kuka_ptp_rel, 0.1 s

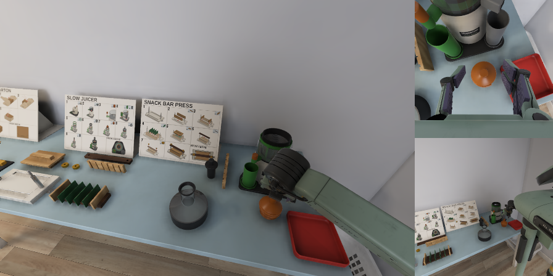R joints 68 88 -76 139 -111 92 73, 665 -5 135, 52 -4 -85, -8 -100 0, 75. Torso joints 618. Base. Camera 235 39 605, 73 36 -58, 45 -90 0

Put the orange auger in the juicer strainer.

PTP_REL {A1 0.18, A2 -0.59, A3 -1.44, A4 0.23, A5 -1.44, A6 -0.49, A7 0.15}
GRIP(36.2)
